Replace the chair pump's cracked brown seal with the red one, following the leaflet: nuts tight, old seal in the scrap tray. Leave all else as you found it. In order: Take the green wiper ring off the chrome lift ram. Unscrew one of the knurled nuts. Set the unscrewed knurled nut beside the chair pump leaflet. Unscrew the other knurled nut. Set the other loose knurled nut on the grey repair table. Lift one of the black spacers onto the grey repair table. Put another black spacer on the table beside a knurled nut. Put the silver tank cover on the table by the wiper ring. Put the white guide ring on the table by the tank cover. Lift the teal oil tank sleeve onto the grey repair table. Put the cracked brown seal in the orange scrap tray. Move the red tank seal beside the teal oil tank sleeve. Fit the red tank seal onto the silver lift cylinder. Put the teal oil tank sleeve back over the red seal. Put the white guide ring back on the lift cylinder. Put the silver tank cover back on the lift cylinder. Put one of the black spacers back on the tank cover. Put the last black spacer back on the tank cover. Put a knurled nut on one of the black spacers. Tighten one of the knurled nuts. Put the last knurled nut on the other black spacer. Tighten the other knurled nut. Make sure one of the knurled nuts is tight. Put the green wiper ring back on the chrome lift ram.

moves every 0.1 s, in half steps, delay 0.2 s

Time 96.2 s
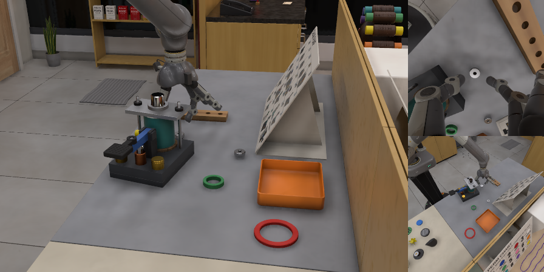C526 R480648581502600501579498561046t500464676i530624657m500533678r470623659e416519534

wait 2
Rm500501500
Rt500491503m500510503
Rt500471506m500529505
Rt500454502m500542502
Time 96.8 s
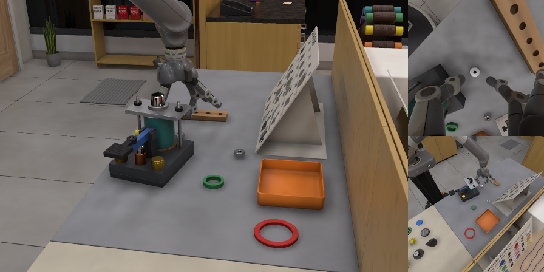C526 R480646581501600501579498561047t500464676i530624657m500534678r470623659e416518533

Rt500457498m500544497
Rt500471496m500530495
Rt500485496
Rt500491497
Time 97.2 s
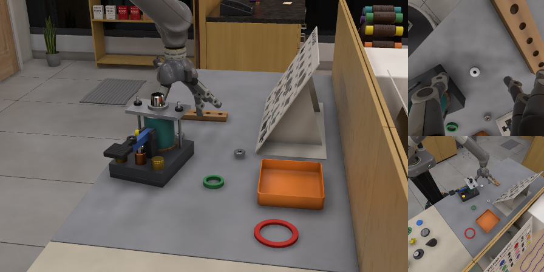C526 R480646581501600501579498561138t500420680i530624657m500582681r470623659e416518533

hold
R504496499t500501499m500495500r500502498
R519480497499496499500t500510499m500488500
R537464493499492499500t500510499m500489500
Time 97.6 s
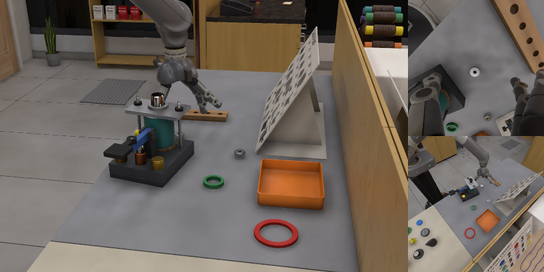C526 R480646581501600501579498561152t500409677i530624657m500590678r470623659e416518533

R554448491501488499500t500509499m500490499
R563440489501484499500t500508499m500490499
R564436491500484500500t500507500m500489500
R566436492500484500500t500507500m500488500
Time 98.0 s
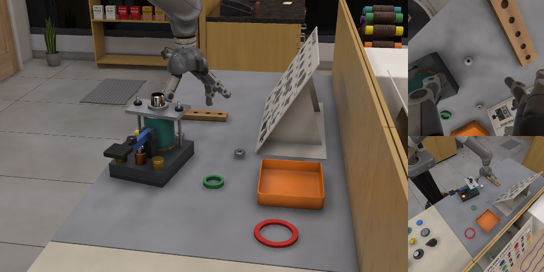C526 R490637580502600502574497567131t500421676i530624657m500575678r470622659e417518531

R566436492501484499500t500507500m500488500
R563436483501486499500t500507500m500488500
R546436467500486500500t500508500m500488500
R522442453500484500500t500508500m500488500
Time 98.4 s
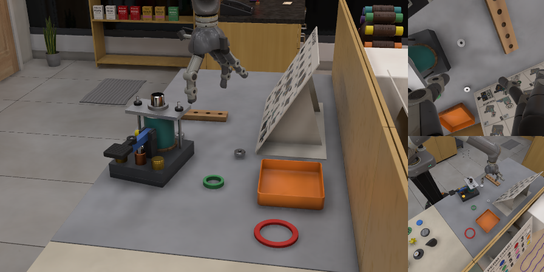C526 R505622578503600502565497576108t500429676i530624657m500560678r470622659e421522529

R485462441501484499500t500509499m500488494
R455482435501486499500t500510500m500488489
R440492433500486500500t500510500m500487484
R435498434500486500500t500510500m500489488
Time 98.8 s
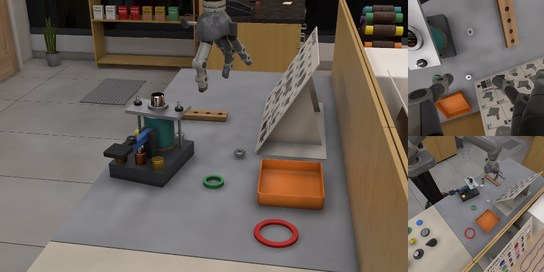C526 R506612566503600503555496583083t500438676i530624657m500544675r470622659e421518522

R435500434500484500500t500509499m500490493
R437502439501486501500t500511492m500498498
R446508446500488503500t500512487m500496499
R457516458499490501500t500512484m500498500
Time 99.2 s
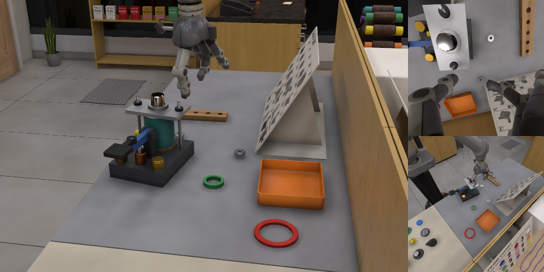C526 R492612552503600504545494589057t500450675i530624657m500530660r470622659e411501511

R473522473499492501500t500512488
R485522484500494503500t500509494
R495514491t500502502m500498500
R497504497500500500500t500496505i500497502m500495498r500501499
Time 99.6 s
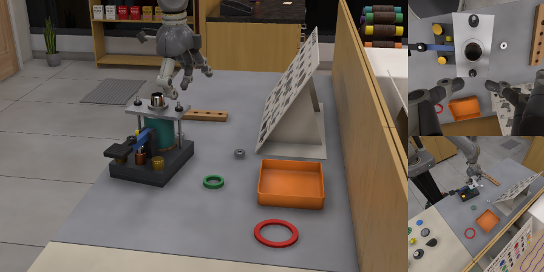C526 R484616544503600505538495592039t500466658i530624657m500528660r470622659e405495505

Rt500498500i500500499m500501500r500503498
Rt500498499m500501500
Rt500500498i500501500m500498500r500501499
Rt500500498i500502499m500501500r500502499
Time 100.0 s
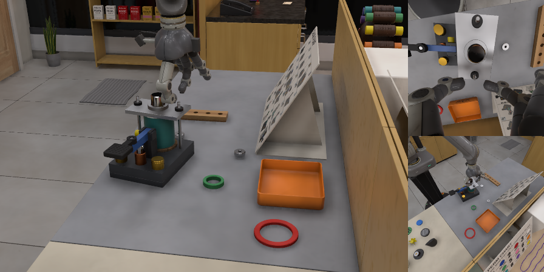C526 R483617543502600505538495592037t500466660i530623658m500526659r470623659e405495505

R500500500t500502499
hold
R500502500t500503499m500499500
R503516500t500504499i500500499m500495499r500499501
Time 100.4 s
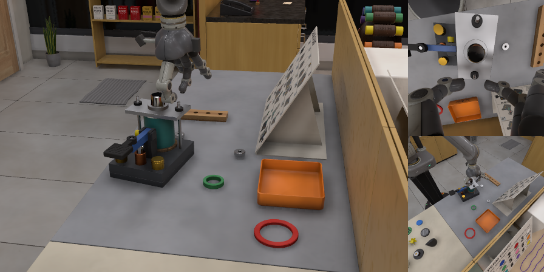C526 R483617543502600505538495592038t500466658i530623658m500527660r470624657e405495505

R503530500t500503500i500502498m500500501r500501499
R503534500i500504496
R500530500i500503497m500503501
R499522499500500500500i500505496
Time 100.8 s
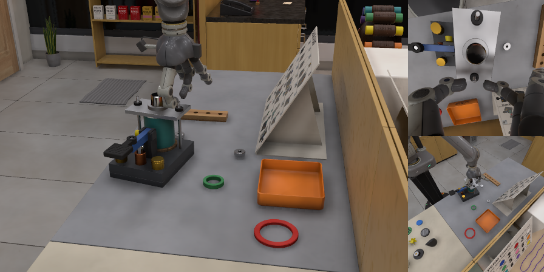C526 R484621543502600505538495592033t500469658i530621661m500525660r470624658e407497505

R499516499
hold
hold
hold
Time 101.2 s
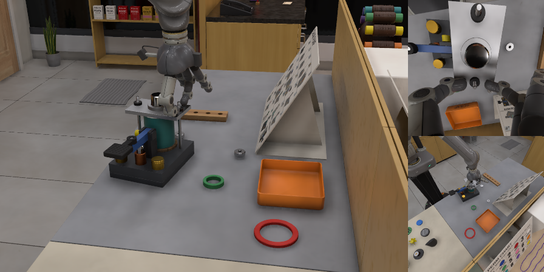C526 R484626543502600505538495592034t500470658i530623659m500527660r470623658e410499505

Rt500505500i500501499m500495500
hold
Rt500505500m500495500
Rt500503500i500502498m500495500
Rt500503500m500495500
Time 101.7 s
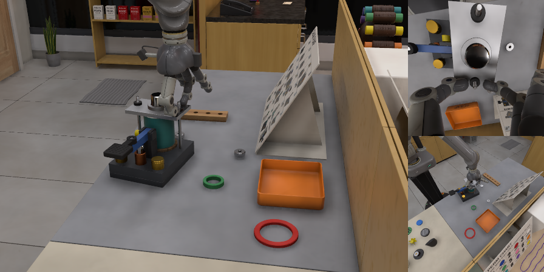C526 R484626543502600505538495592027t500474658i530623659m500523660r470623658e410499506

Rm500495500
Rt500503500m500495500
Rt500504500m500495500
Rt500500499m500498499
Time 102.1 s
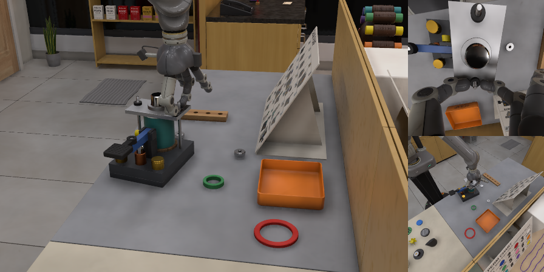C526 R484626543502600505538495592018t500476658i530622660m500518660r470623658e410499505

Rt500501498i500501499m500496497r500499500
Rt500502498i500497502m500495496r500496503
Rt500504499i500496504m500495498r500495504
Ri500496503r500497502
hold
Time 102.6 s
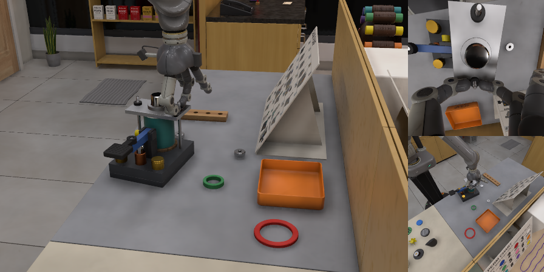C526 R484626543502600505538495592015t500477657i530620661m500516659r470619662e410499505

R500500500i500497502r500501499
R500498500i500495503
R501494501
R501490501t500504499i500495503m500494498r500504497
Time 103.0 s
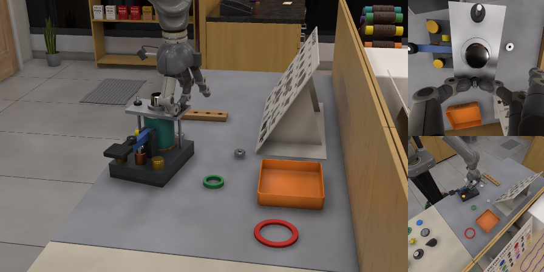C526 R484625543502600505538495592015t500478658i530615665m500516660r470611668e409499505

R500486500t500504498i500493504m500493497r500502498
R500484500t500505498i500492505m500493497r500501499
R500480500i500492505r500500499
R500480500i500492504r500501499
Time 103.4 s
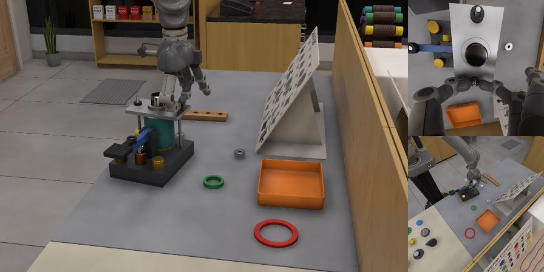C526 R484623543502600505538495592014t500478658i530608669m500515660r470610669e409498505

R500482500
R500484500i500495502
hold
hold
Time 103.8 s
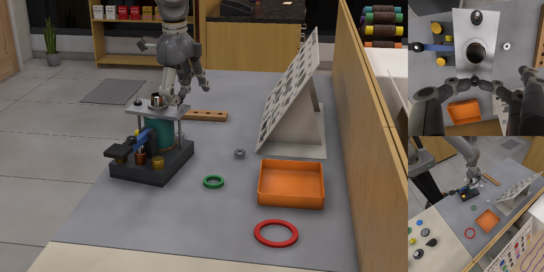C526 R484619543502600505538495592014t500478658i530598675m500515660r470604673e407496505

hold
hold
R508488485
R520480468
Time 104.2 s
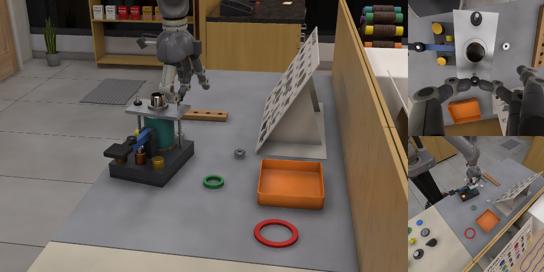C526 R484618543502600505538495592014t500478658i530596675m500515660r470603673e407496505

R535484447
R546494429
R544506420
R533516414e517516474
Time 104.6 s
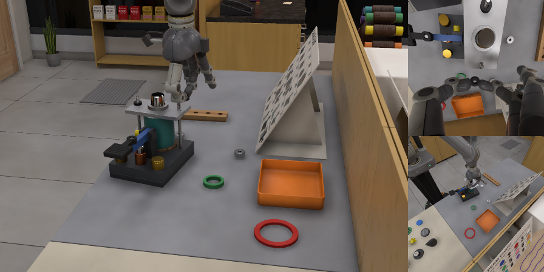C526 R489615534502600505538495592014t500478658i530596675m500515660r470603673e407496502

R513530416
R493542420
R479552422
R470554428
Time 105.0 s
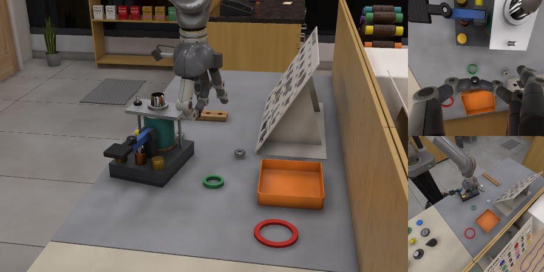C526 R495620516502600505538495592014t500478658i530596676m500515660r470603673e411500495

R465556432
R465556432
R465556432
R465556432
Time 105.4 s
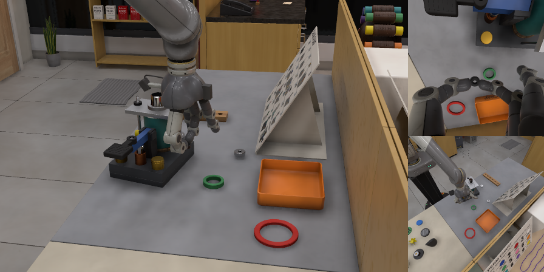C526 R488633500502600505538495592014t500478658i530596676m500515660r470603673e411500487

R466554436
R468552437
R473548446
R478544458
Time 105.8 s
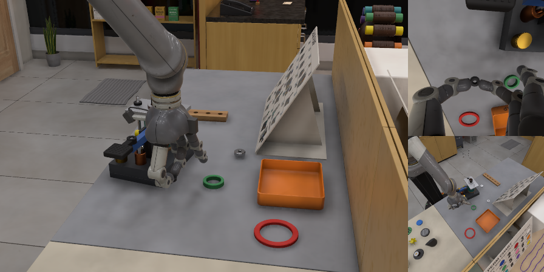C526 R481645485502600505538495592014t500478658i530596676m500515660r470603673e413503479

R485536471
R491528484
R495514491
R497504497
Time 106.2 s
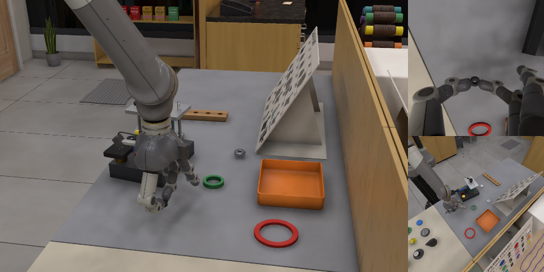C526 R477654476502600505538495592014t500478658i530596676m500515660r470603673e415507473

hold
hold
hold
R503512500
R504524499
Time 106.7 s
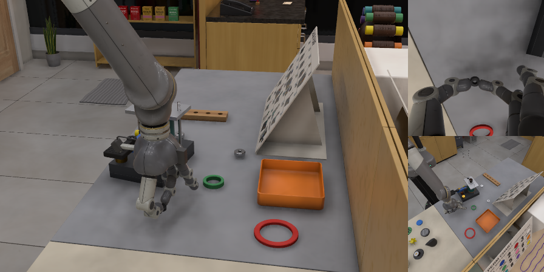C526 R476656476502600505538495592014t500478658i530596676m500515660r470603673e415508473

R504528499
R500524500
R499516499
R499512499
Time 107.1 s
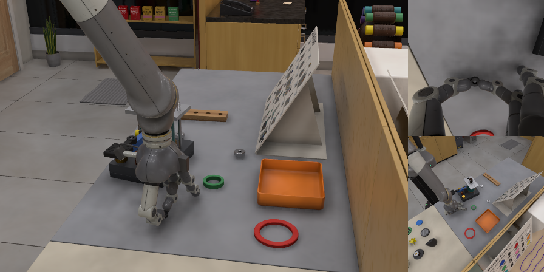C526 R477660476502600505538495592014t500478658i530596676m500515660r470603673e418511472

R500510500
hold
hold
hold
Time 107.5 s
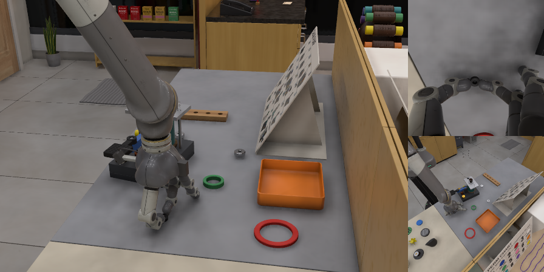C526 R477662475502600506538493592014t500478658i530598674m500515660r470604673e418512471

R500506503496500501500t500503499i500498501m500496499r500501500
Rt500499500i500501500m500499500
Rt500498500i500501500m500502500
Rt500497500i500499500m500503500r500502499
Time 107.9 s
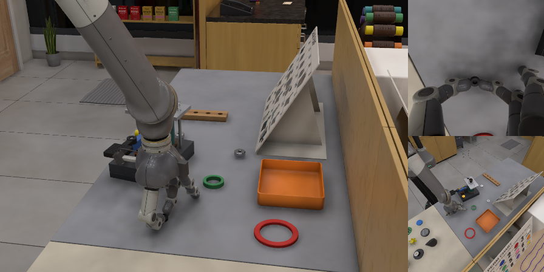C526 R477662475502600507538493592014t500478658i530598675m500515661r470604673e418512470

Rt500496500i500498501m500505500r500503498
Rt500492500i500506497m500510500r500505497
R500504500t500494500i500517490m500510500r500511492
Ri500514491m500507499r500511492
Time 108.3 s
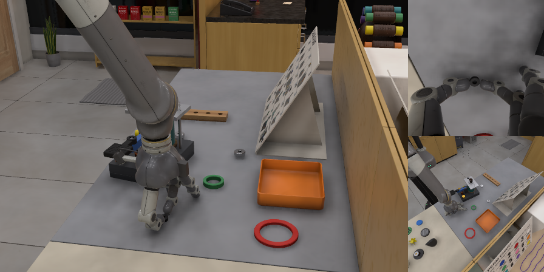C526 R477662476502600506538493592021t500475658i530600673m500519661r470606671e418512470

Ri500519485r500509493
Ri500512491r500508493
Ri500507495r500507494
Ri500501499
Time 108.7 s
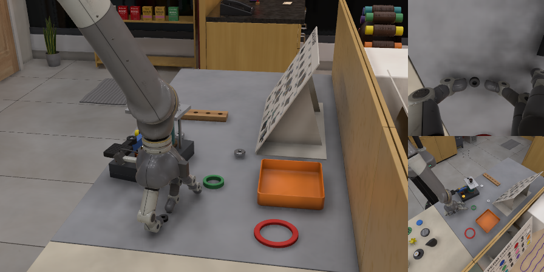C526 R477663476502600505538495592034t500470658i530620660m500527660r470618663e419513472

R500490500t500501500r500503497
R500474500i500501499
R498454504i500503497
R495436510i500503497
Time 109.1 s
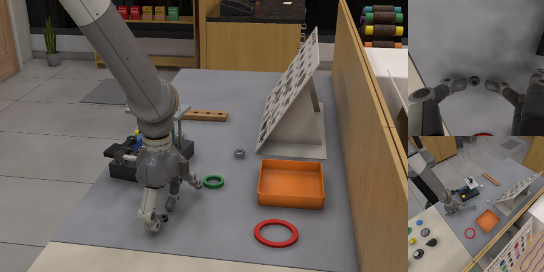C526 R477661476502600505538495592034t500470658i530621661m500528660r470624658e419512472

R493424525i500504496
R488420543i500503497
R486422556
R486426559
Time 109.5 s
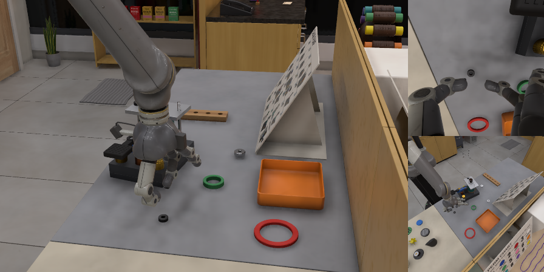C526 R476646480503600505538495592034t500470658i530620661m500528660r470624657e412503474

R484426560i500503497
R484426560
R483428564i500503497
R482434567i500506495
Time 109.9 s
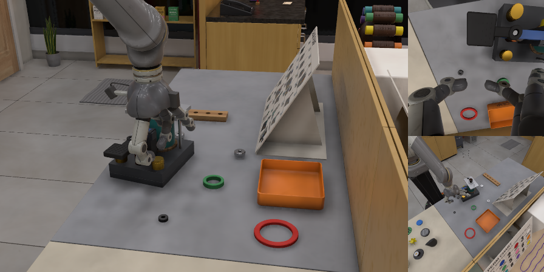C526 R472629493503600504538495592034t500470658i530619662m500528660r470625657e401492482

R482442573
R482454581i500505496
R479470587i500503497
R477484591
